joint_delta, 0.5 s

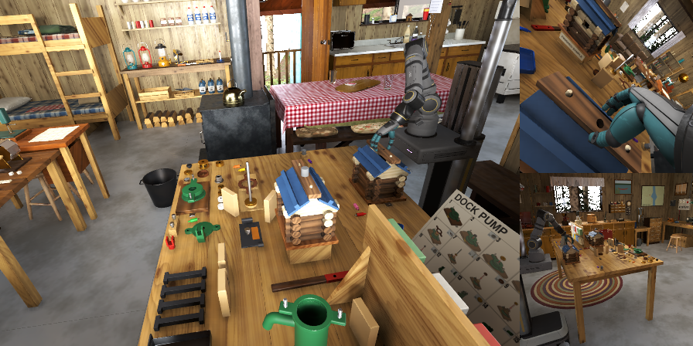R joints 23 21 75 121 -72 48 96, 402 253 1012, 1 2 -100, 100 0 1, 43, tips 12 11 105, 18 67 105, 3 67 105. Torso joints 583. Base. Camera 1007 1288 1545, -7 -87 -49, -99 12 -6

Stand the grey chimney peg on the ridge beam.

R555539427441494519476501t500499500i500500500m500500500 B500500500
